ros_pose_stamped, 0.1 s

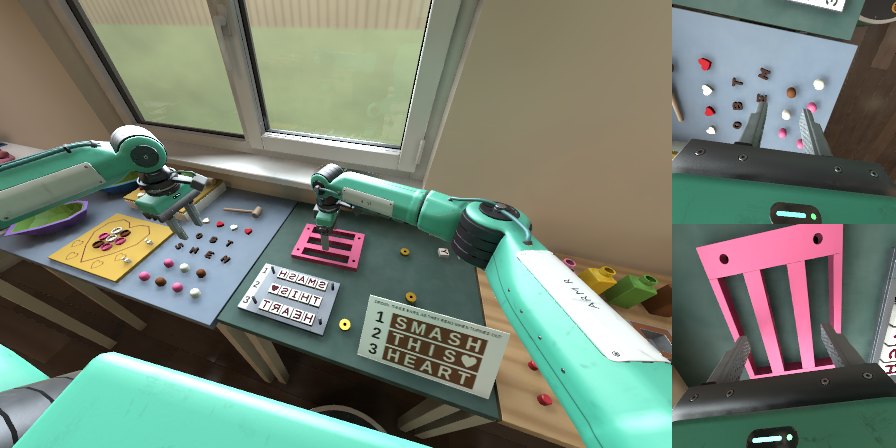R 623 153 56, -1 0 -100, -100 3 1, 87. L 446 469 191, 1 0 -100, -100 8 -1, 40. Base. Camera 136 22 586, 71 16 -69, 22 -97 0
right_pose: {position: {x: 0.6225, y: 0.1526, z: 0.0561}, orientation: {x: 0.695, y: -0.719, z: -0.001, w: 0.004}}
right_gripper: {position: 0.0866}
left_pose: {position: {x: 0.4463, y: 0.4687, z: 0.1909}, orientation: {x: -0.677, y: 0.736, z: -0.003, w: 0.003}}
left_gripper: {position: 0.0399}
base: {forward: 0.0000, left: 0.0000, turn_left: 0.000}

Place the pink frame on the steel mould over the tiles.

right_pose: {position: {x: 0.6209, y: 0.1535, z: 0.0426}, orientation: {x: 0.695, y: -0.719, z: -0.001, w: 0.004}}
left_pose: {position: {x: 0.4464, y: 0.4687, z: 0.1909}, orientation: {x: -0.677, y: 0.736, z: -0.003, w: 0.002}}
base: {forward: 0.0000, left: -0.0001, turn_left: 0.000}
